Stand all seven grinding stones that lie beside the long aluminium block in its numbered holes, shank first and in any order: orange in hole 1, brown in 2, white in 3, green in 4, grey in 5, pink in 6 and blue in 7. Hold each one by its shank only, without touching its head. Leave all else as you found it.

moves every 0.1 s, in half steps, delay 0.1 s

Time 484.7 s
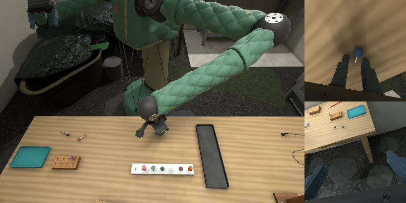C550 R368590442505567426401510502110e296627557 L504668342519597513445500584023e601572388

L501496502500500500477
hold
hold
hold
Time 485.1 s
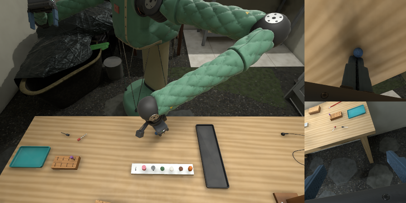C550 R368590442505567426401510502110e296627557 L504668342519597513445500584002e601572388

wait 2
L499480502
L498464499496498501500
L490454485479488502500
L478454467458476503500
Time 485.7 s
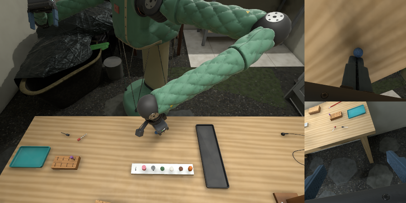C550 R368590442505567426401510502110e296627557 L504664342519598510444502583002e602570389

L469460454444468507500
L464468444439466512500
L460474437439466516500
L457478432438466520500
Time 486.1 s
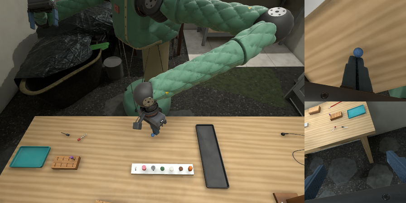C550 R368590442505567426401510502110e296627557 L498657333515597481429525566002e603569390

L455482429439468525500
L456484427440472529500
L455488429441474533500
L457494432442476538500
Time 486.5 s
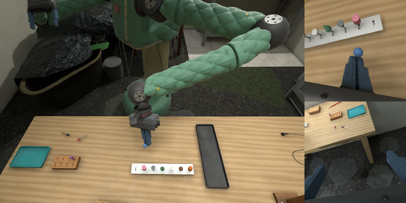C550 R368590442505567426401510502110e296627557 L488654315508580440410531530002e599576385

L461500439443478540500
L464506444443482542500
L469514454450486538500
L478522467462492531500
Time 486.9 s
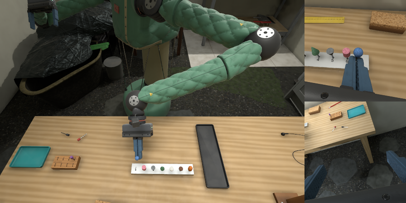C550 R368590442505567426401510502110e296627557 L481654304501555417401514508002e596583382

L488522482478496519500
L497522495
L499512502498500501500
L501506502
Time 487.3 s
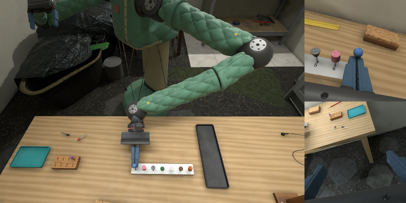C550 R368590442505567426401510502110e296627557 L478659299498539408400500503002e592590379

hold
hold
L499498502
hold
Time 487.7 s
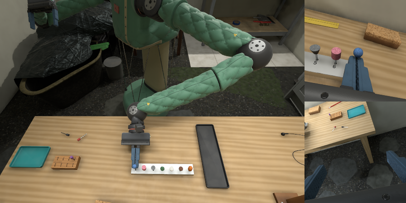C550 R368590442505567426401510502110e296627557 L478661299497539408400500503002e592590379

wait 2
L501496502
L501498502
L501500502
hold
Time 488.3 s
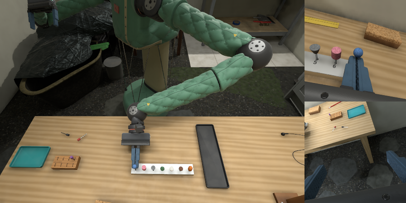C550 R368590442505567426401510502110e296627557 L478661299497539408400500503002e592590379

L501500502
L499500502
L499500502
hold
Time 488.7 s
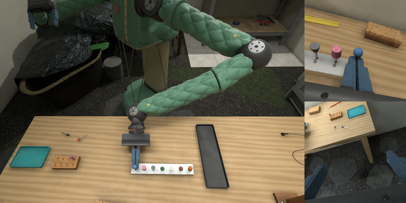C550 R368590442505567426401510502110e296627557 L478662299497539408400500503002e592591379

L501498504
hold
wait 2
L501498502
L499500502500500500521
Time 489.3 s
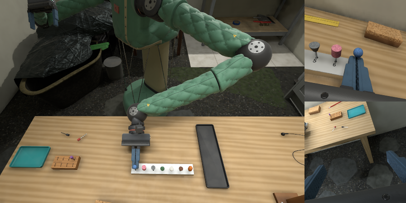C550 R368590442505567426401510502110e296627557 L478662299497539408400500503002e592591379

hold
hold
L501496502
hold
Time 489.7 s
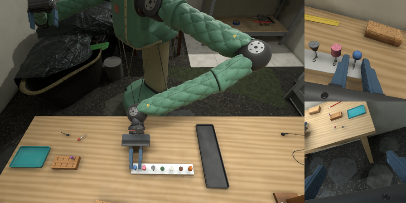C550 R368590442505567426401510502110e296627557 L478663299497539408400500503023e592591379

hold
hold
hold
L500490515
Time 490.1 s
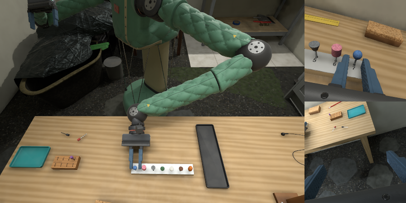C550 R368590442505567426401510502110e296627557 L478663299497539408400500503023e592591379

L503480528
L511464543506500500500
L520448553515500500540
L531436554521500500540
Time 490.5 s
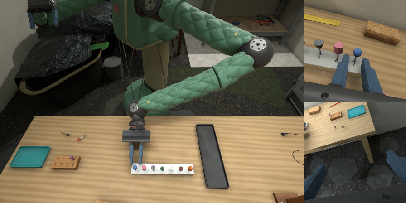C550 R368590442505567426401510502110e296627557 L479660303497541409400500503023e594588380

L539434546525500499540e536432535
L545432540527500499540e541432545
L546434536527500499540
L543440533523500498525
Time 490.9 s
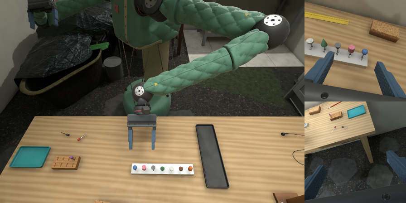C550 R368589442505567426401510502110e296627557 L486647313497555417400500503085e602572389

L534448526519500499500
L524464519513500499500
L513476512
L506486508
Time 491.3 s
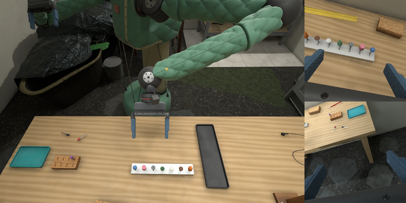C550 R368590442505567426401510502110e296627557 L494637319498566425400500503110e608559398

hold
hold
hold
hold
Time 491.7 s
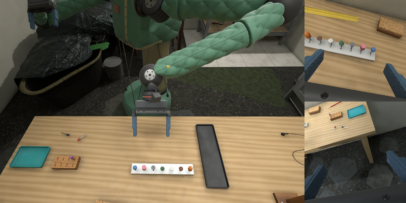C550 R368590442505567426401510502110e296627557 L494636319498567425400500503110e609558399

hold
hold
hold
hold
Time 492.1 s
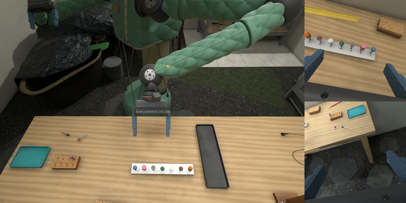C550 R368590442505567426401510502110e296627557 L494636319498567425400500503110e609558399

hold
hold
hold
hold
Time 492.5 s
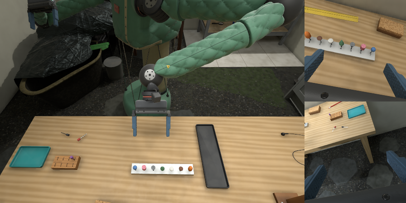C550 R368590442505567426401510502110e296627557 L494636319498567425400500503110e609558399

done
